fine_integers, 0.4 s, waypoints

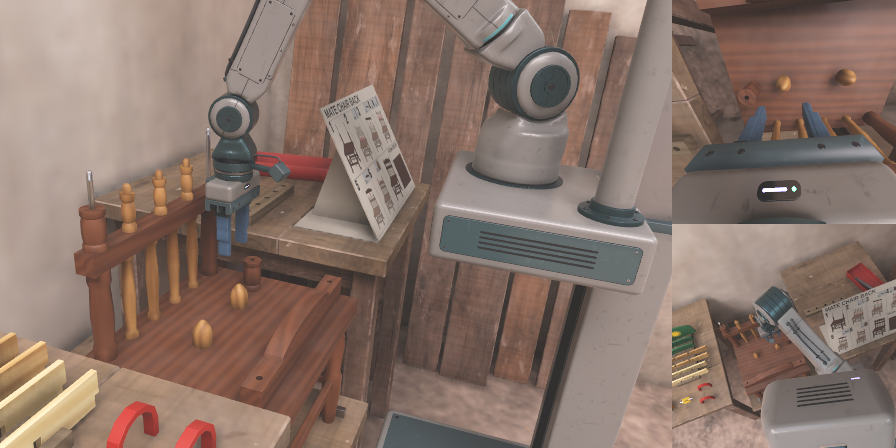R 507 183 844, 0 0 -100, 2 100 0, 52. Base. Camera 109 996 1255, 24 -90 -38, -96 -29 8
50738,18265,84413,306,31411,41,5173,0,0,0

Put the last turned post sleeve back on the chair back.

50090,11390,80595,310,31413,14,5173,-2,3,1
